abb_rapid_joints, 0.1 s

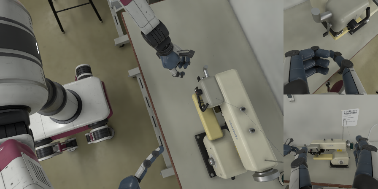R joints 154 29 -54 143 -64 95 92, 423 -442 1125, 99 10 -7, 10 -100 -2, 126, tips 0 -75 145, 23 74 147, 0 74 147, -23 74 147. L joints 120 -13 29 82 124 3 -56, 619 -115 919, 39 -45 -80, -66 -75 9, 0, tips 0 0 145, 23 -11 108, 0 -11 108, -23 -11 108. Torso joints 230. Camera 374 -343 1755, 7 22 -97, 95 -31 0
T_ROB_R: MoveAbsJ [154.1,28.7,-53.7,143.4,-64.2,94.8,92.4], vmax, fine, tool0;
T_ROB_R: g_MoveTo 126.1;
T_ROB_R: Set_thumb [0.0,-75.3,145.1];
T_ROB_R: Set_index [23.0,73.6,146.7];
T_ROB_R: Set_middle [0.0,73.6,146.7];
T_ROB_R: Set_ring [-23.0,73.6,146.7];
T_ROB_L: MoveAbsJ [119.6,-12.9,28.8,82.5,124.1,3.5,-56.3], vmax, fine, tool0;
T_ROB_L: g_MoveTo 0.0;
T_ROB_L: Set_thumb [0.0,0.4,145.3];
T_ROB_L: Set_index [23.0,-11.2,108.3];
T_ROB_L: Set_middle [0.0,-11.2,108.5];
T_ROB_L: Set_ring [-23.0,-11.2,108.3];
Set_torso [230.0];

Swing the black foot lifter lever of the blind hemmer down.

T_ROB_R: MoveAbsJ [154.2,28.4,-53.8,143.5,-64.2,94.8,92.5], vmax, fine, tool0;
T_ROB_L: MoveAbsJ [126.0,-9.1,33.0,90.0,127.0,10.8,-58.5], vmax, fine, tool0;
T_ROB_L: Set_thumb [0.0,0.5,144.9];
T_ROB_L: Set_index [23.0,-11.6,108.2];
T_ROB_L: Set_middle [0.0,-11.8,108.1];
T_ROB_L: Set_ring [-23.0,-11.6,108.2];
